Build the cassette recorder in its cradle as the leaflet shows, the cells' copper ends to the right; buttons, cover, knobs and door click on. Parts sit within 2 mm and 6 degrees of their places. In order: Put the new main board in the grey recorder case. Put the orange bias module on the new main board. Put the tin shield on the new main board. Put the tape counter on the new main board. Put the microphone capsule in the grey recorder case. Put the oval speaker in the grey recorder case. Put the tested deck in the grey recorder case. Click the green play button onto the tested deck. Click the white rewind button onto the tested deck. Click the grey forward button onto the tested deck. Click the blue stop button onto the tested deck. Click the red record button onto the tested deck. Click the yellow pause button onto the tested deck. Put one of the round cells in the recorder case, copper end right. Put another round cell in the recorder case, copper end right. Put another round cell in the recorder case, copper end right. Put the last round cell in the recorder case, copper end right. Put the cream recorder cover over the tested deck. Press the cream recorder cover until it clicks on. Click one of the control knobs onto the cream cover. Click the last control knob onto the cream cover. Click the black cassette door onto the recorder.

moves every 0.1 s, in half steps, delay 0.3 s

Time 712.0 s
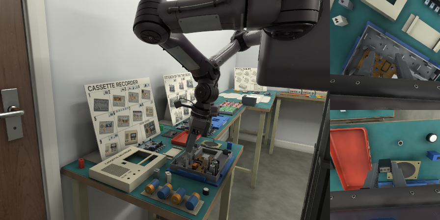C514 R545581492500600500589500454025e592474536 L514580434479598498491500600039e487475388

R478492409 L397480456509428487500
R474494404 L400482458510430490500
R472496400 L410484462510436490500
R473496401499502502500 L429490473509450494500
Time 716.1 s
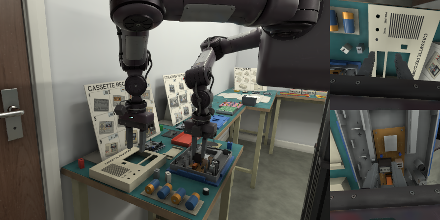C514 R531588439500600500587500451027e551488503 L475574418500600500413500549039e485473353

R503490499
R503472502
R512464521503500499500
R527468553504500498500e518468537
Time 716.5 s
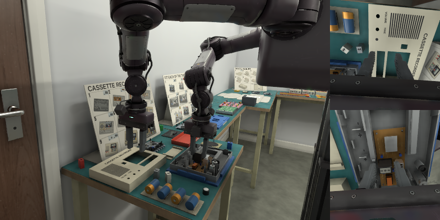C514 R531586439500600500587500451035e551488503 L475574418500600500413500549039e485473352

R541476582505500496500
R548488599508500496500
R553496607508500496500
R554500608508500496500
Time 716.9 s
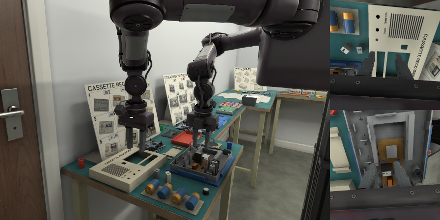C514 R535580449501600503587500451035e555482511 L475574418500600500413500549039e485473352

R554500608508500496500e574478561
R553500607509500494500e575476554
R551500603509500494500e576478548
R546500595508500496500e575480539
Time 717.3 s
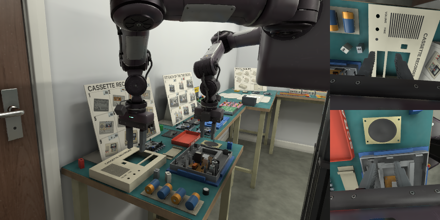C514 R548580476505599510587500451035e570478526 L475574418500600500413500549039e485473352

R538502575505500496500e561488525
R526508547504500498500e535496512
R513510524
R504504508
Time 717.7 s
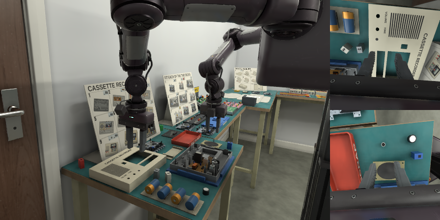C514 R557581494508599514587500451035e587474535 L475574418500600500413500549039e485473352

R502500501
hold
hold
hold
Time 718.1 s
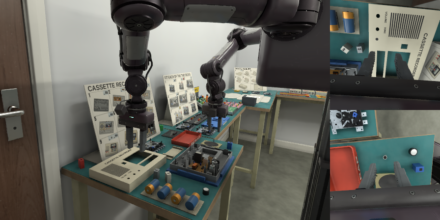C514 R558582496508599515587500451035e589474536 L475574418500600500413500549039e485473352

hold
R501500498
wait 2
R501498498
hold
R501502498500500500489
R503524502
R507546507
R507550507
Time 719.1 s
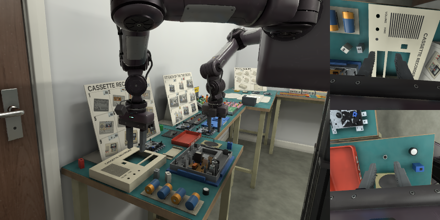C514 R558582496508599515587500451035e589474535 L475574418500600500413500549039e485473352

R505542506
R505532503e503528495
R504522501e509530497
R504512501
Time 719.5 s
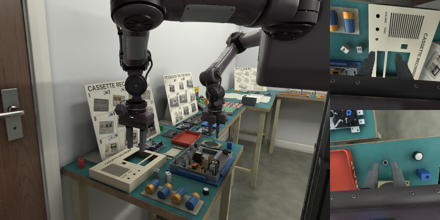C514 R558592498509599515587500451024e588479535 L475574418500600500413500549039e485473352

hold
hold
hold
R500498500500500500476
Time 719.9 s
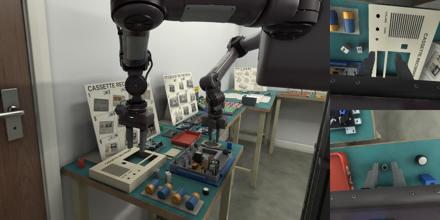C514 R559596498509599515587500451024e590483535 L475574418500600500413500549039e485473352

hold
R501498498
hold
hold
hold
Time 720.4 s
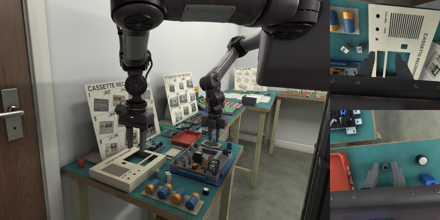C514 R559596498509599515587500451017e590483535 L475574418500600500413500549039e485473352

R501488498
R501470498
R498454479
R493444447
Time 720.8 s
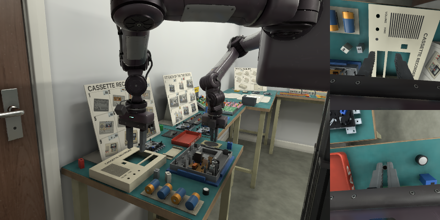C514 R559594498509599515587500451008e590482535 L475574418500600500413500549039e485473352

R485448417e427494472
R479464393e389488450
R478480378e367482425
R479486376e371480406
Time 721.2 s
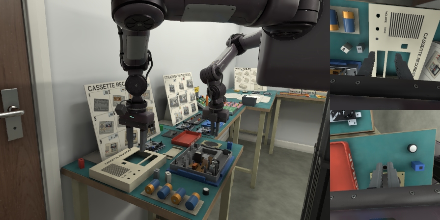C514 R557584488508599515587500451009e583480533 L475574419500600500413500549039e485473352

R480490377e387486393
R480490377500500500500e401482383
R482490378e419486381
R481492383e437482384
